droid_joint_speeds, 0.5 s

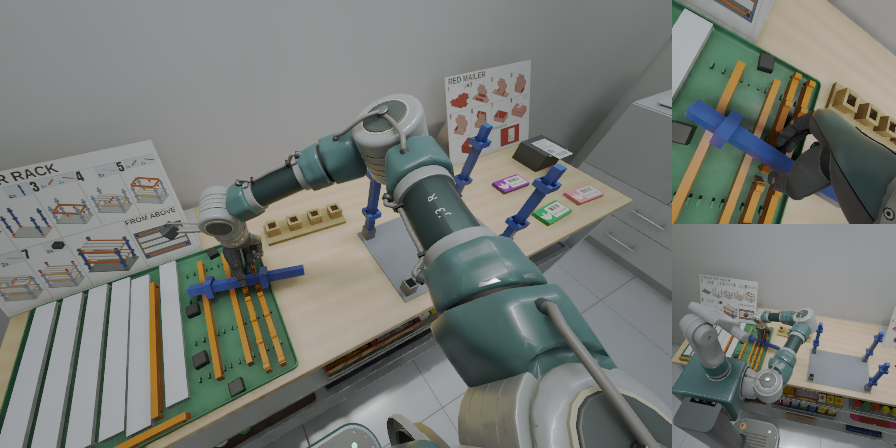R joints 95 19 -117 90 84 -64 88, 523 16 908, -44 11 -89, 86 -22 -45, 34, tips 15 23 125, 24 71 126, 6 72 126, -9 40 66, -21 39 59. Torso joints 749. Base. Head -26 48. Camera 125 -37 1468, 60 -30 -75, -44 -90 0

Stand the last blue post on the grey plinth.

[0.00, 0.00, 0.00, 0.00, 0.00, 0.00, 0.00, 0.78, 0.000, 0.013, 0.000, -0.002, -0.014, 0.000, 0.000, -0.013, 0.000, 0.000, 0.000, 0.000, 0.000, 0.000, 0.000, 0.000, 0.000, 0.000, 0.000, 0.00, 0.00]
